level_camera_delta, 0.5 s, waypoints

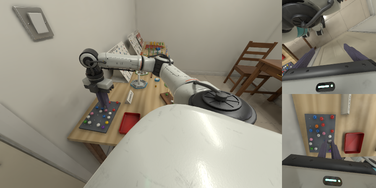R -197 388 373, 0 100 0, 95 0 -30, 17. L -251 197 -269, 0 100 0, -50 0 -87, 128. Base. Head -60 39. Camera 486, 0 64 77, 100 0 0

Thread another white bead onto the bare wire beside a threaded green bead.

R613485541500480500497 L500500500500500500500 B500500500
